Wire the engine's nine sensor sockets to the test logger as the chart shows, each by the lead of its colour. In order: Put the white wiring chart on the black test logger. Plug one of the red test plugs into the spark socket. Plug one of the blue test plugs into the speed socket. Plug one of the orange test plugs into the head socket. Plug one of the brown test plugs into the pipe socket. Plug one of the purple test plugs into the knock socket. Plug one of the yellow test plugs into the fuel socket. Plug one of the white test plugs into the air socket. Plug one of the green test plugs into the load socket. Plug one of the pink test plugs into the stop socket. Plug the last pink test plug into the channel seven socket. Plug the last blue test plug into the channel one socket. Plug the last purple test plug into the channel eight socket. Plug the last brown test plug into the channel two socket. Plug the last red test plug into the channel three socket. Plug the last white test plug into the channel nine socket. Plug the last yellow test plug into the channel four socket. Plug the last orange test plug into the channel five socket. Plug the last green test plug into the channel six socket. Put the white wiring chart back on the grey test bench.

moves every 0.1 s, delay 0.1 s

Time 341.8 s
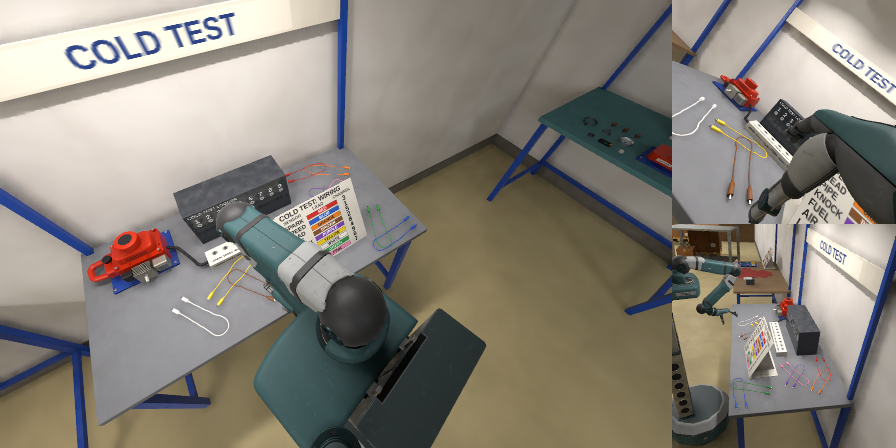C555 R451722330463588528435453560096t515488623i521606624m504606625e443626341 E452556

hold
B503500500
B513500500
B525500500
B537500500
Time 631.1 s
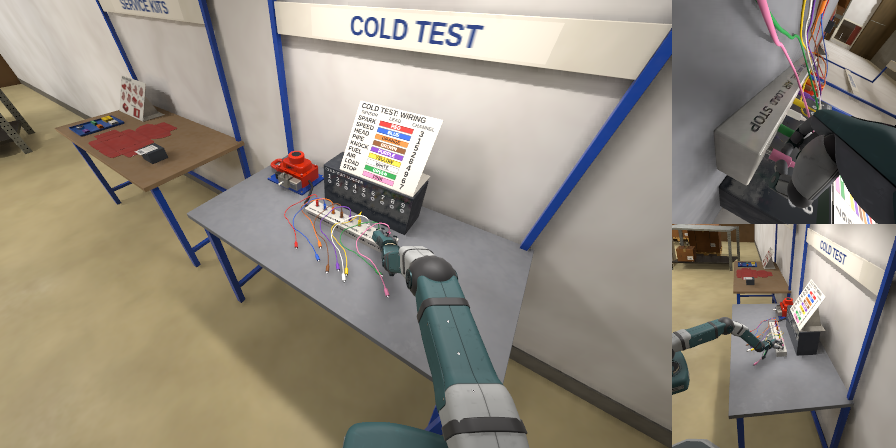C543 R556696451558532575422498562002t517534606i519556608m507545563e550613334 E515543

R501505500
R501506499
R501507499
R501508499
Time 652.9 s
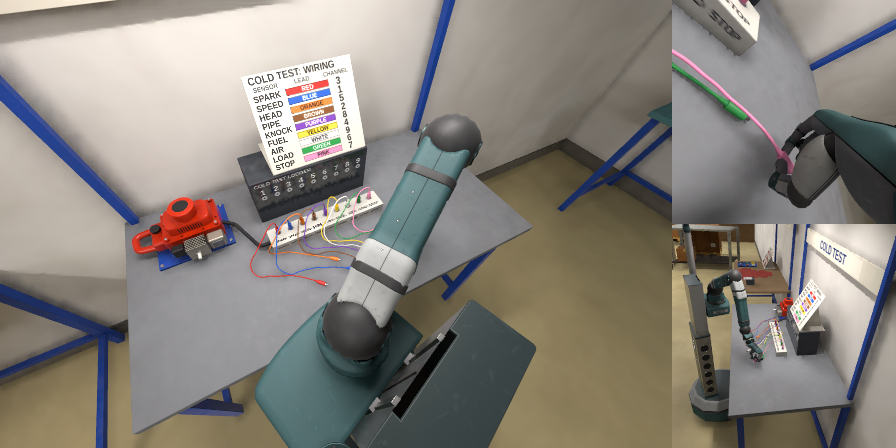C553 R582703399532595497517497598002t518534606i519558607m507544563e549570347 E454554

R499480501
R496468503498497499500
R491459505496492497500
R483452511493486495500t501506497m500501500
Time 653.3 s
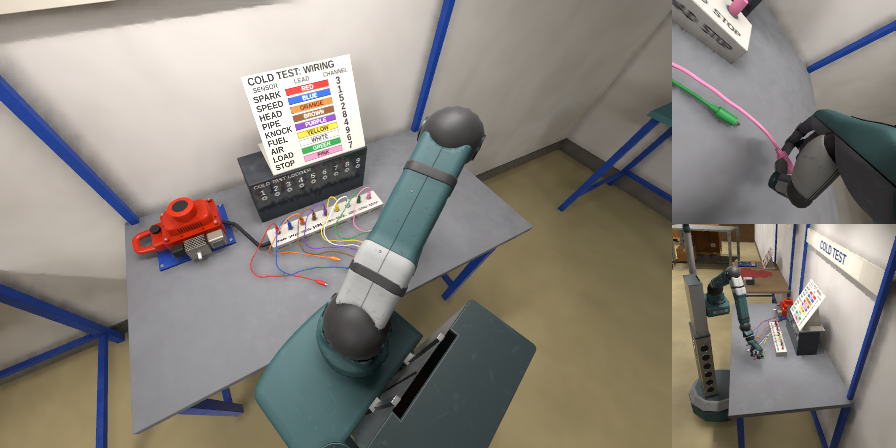C553 R581695399533594497516498599002t518534606i519558607m507544562e546563344 E454554

R476450515490480493500t501508496i501491495
R473454517489478492500t502510495i502489494
R473460516490477492500t501511494i502488493
R472466516490477492500t502513493i503487492
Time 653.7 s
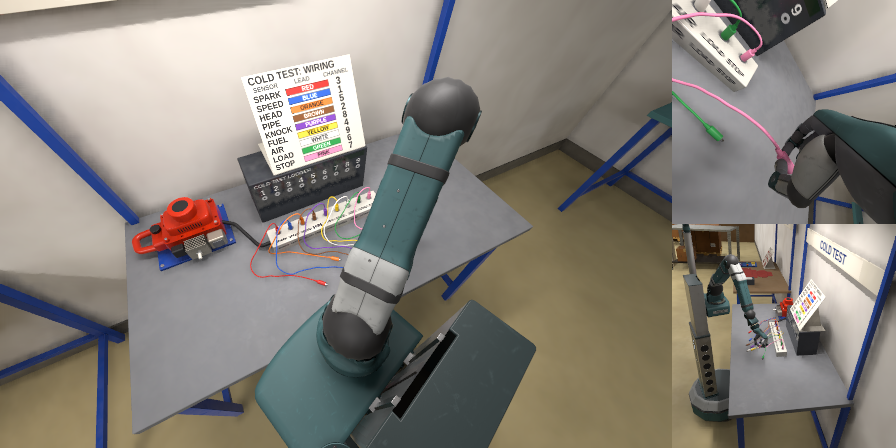C553 R573675405543590495490510599002t518534606i519558607m507545562e535549336 E454554

R471472515490476492500t502515492i503486491
R469478514490475491500
R468484513490475492500t501516492i503484491
R467488513491475492500t501514493i503486492
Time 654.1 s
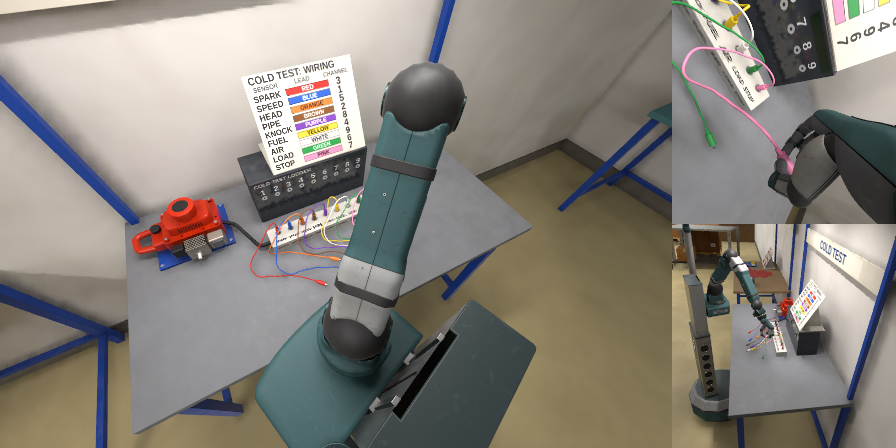C553 R563663410554584499463525589002t518535606i518557607m507545562e527543332 E454554

R467490513492474491500t501515492i503485491
R466494511491473491500t502516491i503484490
R465497510491473491500
R465499510492473492500
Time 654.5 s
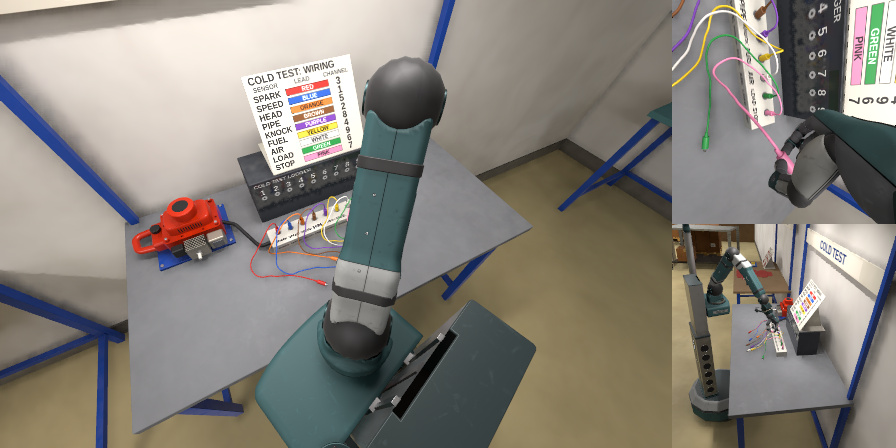C553 R548658416564576513434545561002t518535606i519557608m507545562e520542332 E454554

R466499511493473492500
R466500510493473492500
R466501510493473492500
R466502509493473492500
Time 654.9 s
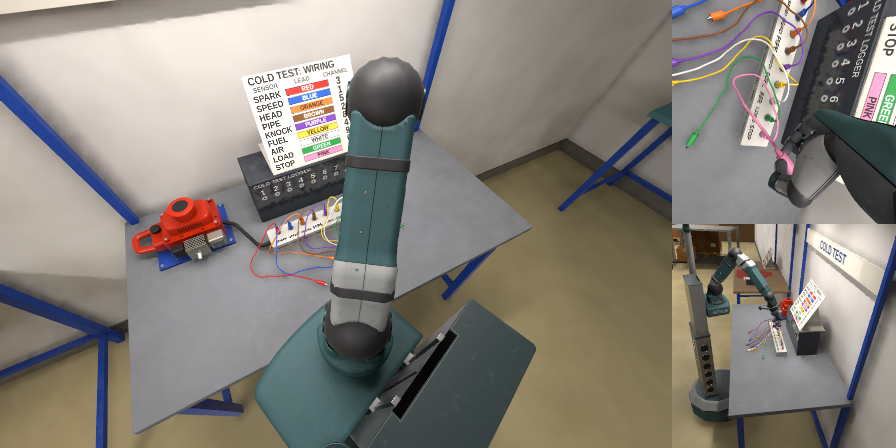C553 R534657421564570532423559525002t518535606i519557608m507545562e515544335 E454554

R467504509493473493500
R468508508494474493500
R469514508495475494500
R472527510496478495500
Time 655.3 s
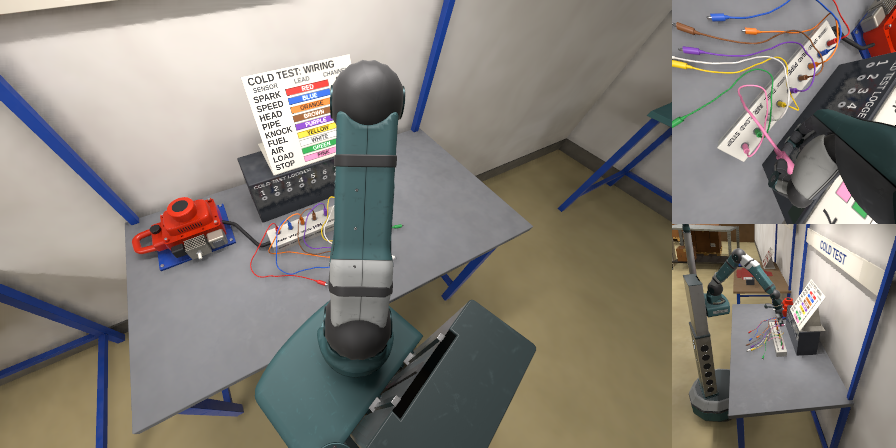C553 R520659426555567549428568488002t518535606i519557608m507545562e510546339 E454554

R475539513497483496500
R480541518498490498500
R485535520499495500500
R489523519
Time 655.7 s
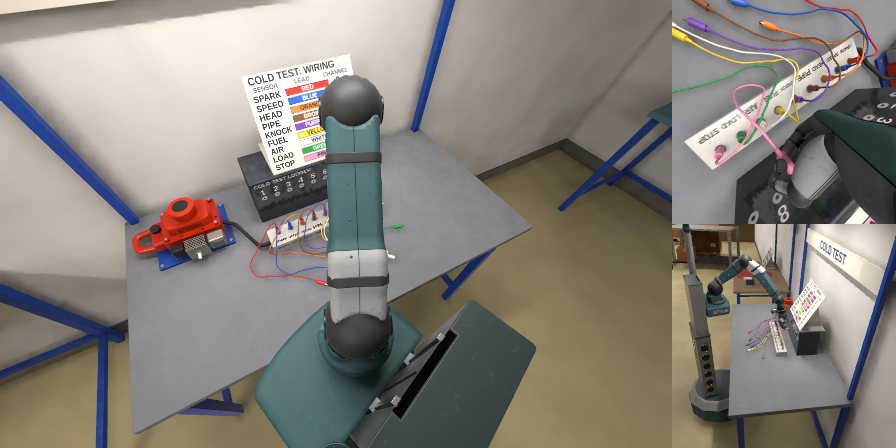C553 R509673432545567558437571467002t518535606i519557608m507545562e505556349 E454554

R491512516501499500500
R494505509t502514493i503486491
Rt501510496i502489494
Rt501506498i502492496m500500499
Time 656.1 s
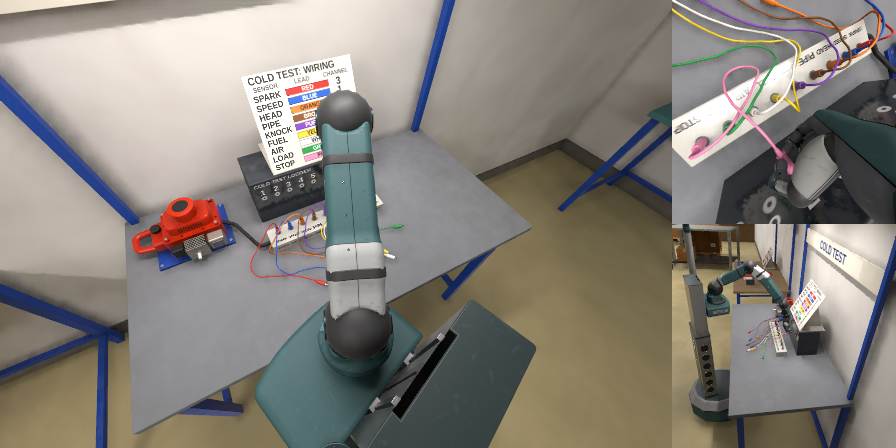C553 R506680438544567559438571466002t518535606i519557608m507545562e504564355 E454554

hold
Rt501507497
Ri500492495m500500501
hold
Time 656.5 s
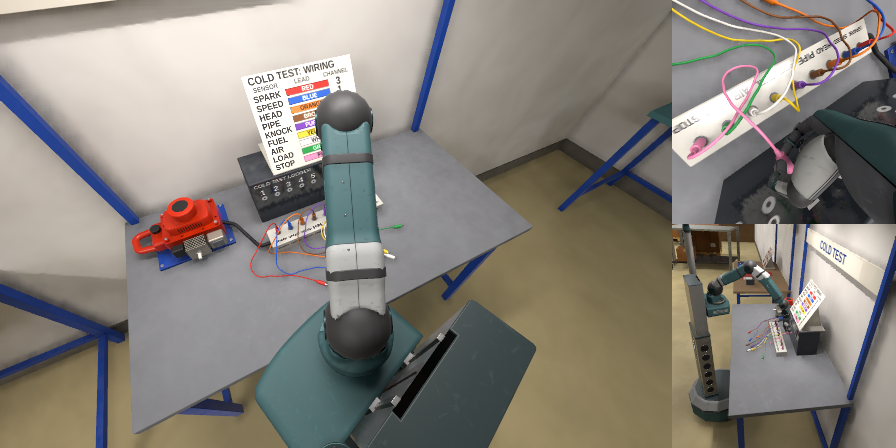C553 R506680438544567560438571466002t518534607i520557608m507545562e503564355 E454554

R500500502501501500500
R499500503502502501500
R498500504
R498499504
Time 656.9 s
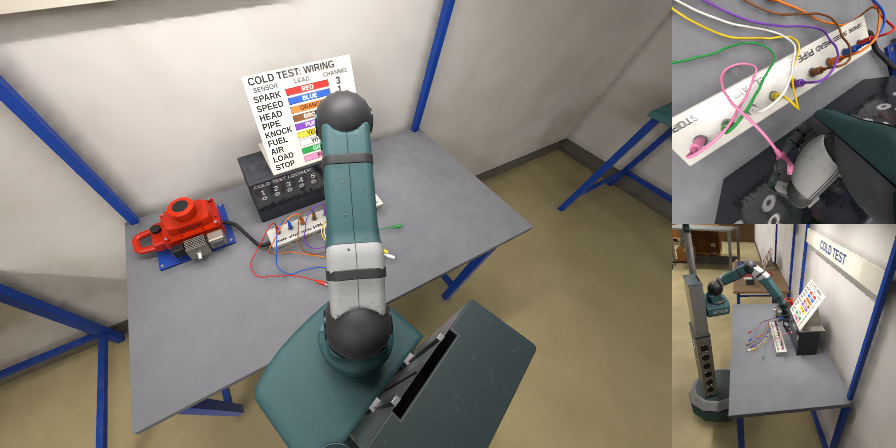C553 R505680439544567560437571468002t518534606i518557608m507545563e503564355 E454554

R498499504
R498500505500499500500
R498500504
R498499502
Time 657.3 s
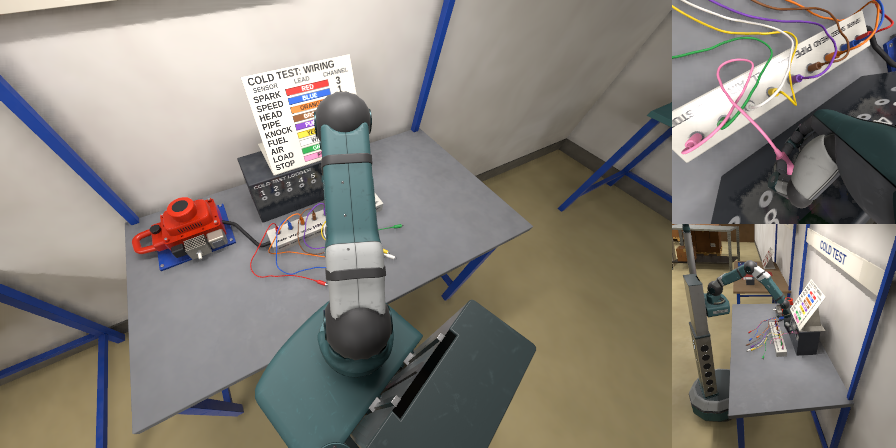C553 R505680441544566560437571468002t518534606i518557608m507545563e503565356 E454554

R497497502t501509496i502491494
R497497502t501511495i502489493
R498497503t501512494i503487492
R498498505t501514493i503486491
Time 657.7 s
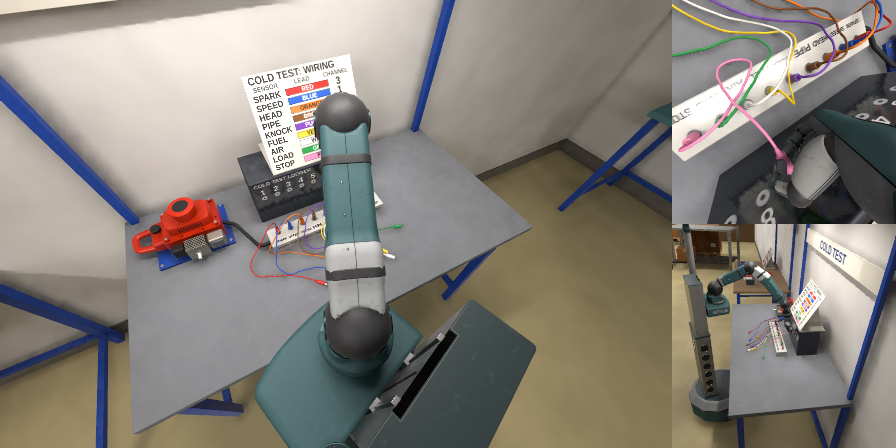C553 R504680441544567560437571468002t518534606i518557608m507545563e503565356 E454554

R498498506t501516492i503484490
R497498507i504484489
R497498507501499500500
R496498508
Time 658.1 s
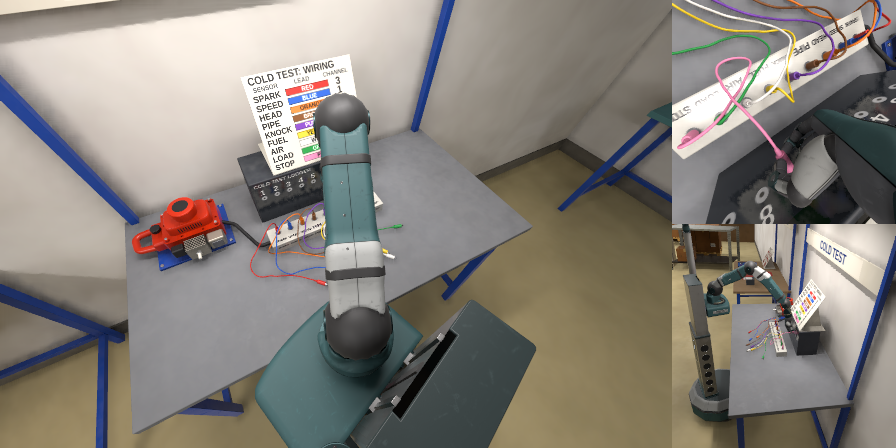C553 R503679443544567560437571468002t519535606i519557608m507545563e502566357 E454554

R496498507
R496498507
R496498508
hold
